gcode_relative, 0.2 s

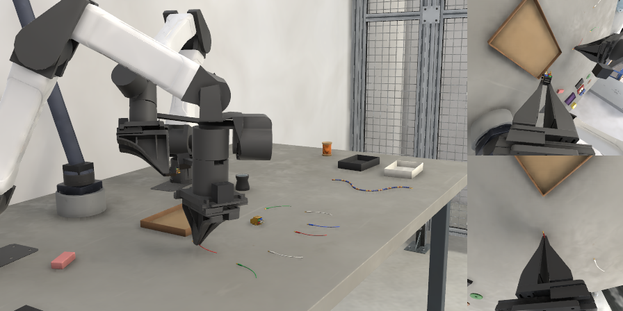R 341 -89 21, -3 -3 -100, 51 86 -4, 1. L 193 39 98, 33 -51 -79, 45 -65 61, 10. Camera 811 -825 340, -46 86 -20, 88 47 -2

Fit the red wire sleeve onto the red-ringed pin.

T1 G91 G1 X-3.5 Y15.9 Z23.5 A3.9 B0.5 C4.3 S0.0
T2 G91 G1 X0.0 Y0.0 Z0.0 A0.0 B0.0 C0.0 S0.0
